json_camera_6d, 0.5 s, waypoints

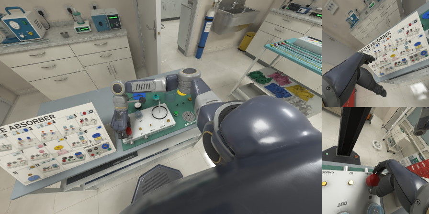R -181 127 578, -1 59 81, -14 80 -59, 43, tips 15 17 125, 24 76 125, 7 76 125, -10 40 65, -22 40 58. L -464 198 252, 0 59 81, 50 70 -51, 96, tips 15 12 123, 21 -106 124, 4 -106 125, -13 -107 122, -28 -104 102. Base. Head -30 54. Camera 630, 0 -59 -81
{"right": {"position": [-0.181, 0.127, 0.578], "rotation": [0.990, 0.116, -0.078, -0.140, 0.799, -0.585], "gripper": 0.043, "thumb": [0.015, 0.017, 0.125], "index": [0.024, 0.076, 0.125], "middle": [0.007, 0.076, 0.125], "ring": [-0.010, 0.040, 0.065], "little": [-0.022, 0.040, 0.058]}, "left": {"position": [-0.464, 0.198, 0.252], "rotation": [0.864, -0.408, 0.296, 0.504, 0.698, -0.509], "gripper": 0.096, "thumb": [0.015, 0.012, 0.123], "index": [0.021, -0.106, 0.124], "middle": [0.004, -0.106, 0.125], "ring": [-0.013, -0.107, 0.122], "little": [-0.028, -0.104, 0.102]}, "base": [0.000, 0.000, 0.000], "head": [-0.528, 0.941]}

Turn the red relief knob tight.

{"right": {"position": [-0.180, 0.128, 0.579], "rotation": [0.967, -0.206, 0.154, 0.257, 0.780, -0.571], "gripper": 0.037, "thumb": [0.015, 0.021, 0.125], "index": [0.024, 0.072, 0.125], "middle": [0.007, 0.073, 0.125], "ring": [-0.010, 0.040, 0.066], "little": [-0.021, 0.039, 0.059]}, "left": {"position": [-0.464, 0.199, 0.252], "rotation": [0.864, -0.408, 0.296, 0.504, 0.698, -0.508], "gripper": 0.096, "thumb": [0.015, 0.012, 0.123], "index": [0.021, -0.106, 0.124], "middle": [0.004, -0.106, 0.125], "ring": [-0.013, -0.107, 0.122], "little": [-0.028, -0.104, 0.102]}, "base": [0.000, 0.000, 0.000], "head": [-0.528, 0.941]}
